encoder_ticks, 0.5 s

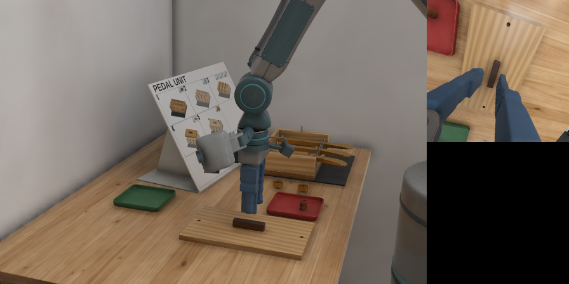R joints -104 38 116 -1 26 11, -82 468 68, 1 0 -100, -100 -6 -1, 29. Torso joints 253. Base. Camera -1160 123 561, 89 35 -30, 38 -93 2
868,2475,3373,2039,2343,2175,29,253,0,0,2048

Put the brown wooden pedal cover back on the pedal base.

870,2532,3364,2041,2291,2166,29,253,0,0,2048
